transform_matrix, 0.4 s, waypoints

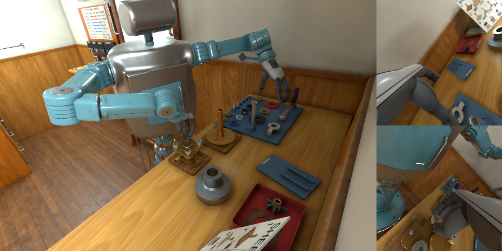R 354 8 938, 0 0 -100, -48 88 0, 17, tips 12 29 124, 24 60 125, 6 62 126. L 444 357 1052, 0 0 -100, -100 0 0, 96, tips 15 12 123, 24 -106 124, 6 -106 125. Base. Camera 959 -231 1397, -78 33 -54, 44 89 -9
right matrix: -0.879 -0.478 -0.002 0.354 -0.478 0.879 -0.001 0.008 0.002 0.000 -1.000 0.938; gripper: 0.017; thumb: 0.012 0.029 0.124; index: 0.024 0.060 0.125; middle: 0.006 0.062 0.126
left matrix: -0.004 -1.000 -0.001 0.444 -1.000 0.004 -0.003 0.357 0.003 0.001 -1.000 1.052; gripper: 0.096; thumb: 0.015 0.012 0.123; index: 0.024 -0.106 0.124; middle: 0.006 -0.106 0.125
base: 0.000 0.000 0.000

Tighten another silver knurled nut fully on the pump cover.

right matrix: -0.879 -0.477 0.002 0.356 -0.477 0.879 -0.002 0.009 -0.001 -0.003 -1.000 0.939; gripper: 0.030; thumb: 0.013 0.023 0.124; index: 0.024 0.069 0.125; middle: 0.006 0.069 0.125
left matrix: -0.004 -1.000 -0.002 0.444 -1.000 0.005 -0.003 0.357 0.003 0.002 -1.000 1.052; index: 0.024 -0.105 0.124
